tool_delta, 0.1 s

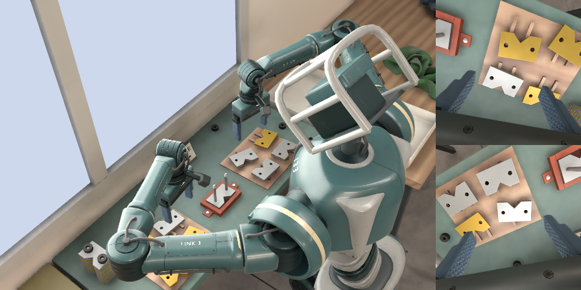R 57 1058 1144, 0 100 0, -78 0 -63, 95. L -153 1088 873, 0 100 0, -52 0 -85, 89. Base. Camera 1220, -3 70 71, 100 4 0

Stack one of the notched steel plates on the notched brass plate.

R490505534500500507500 L521509534500500496500
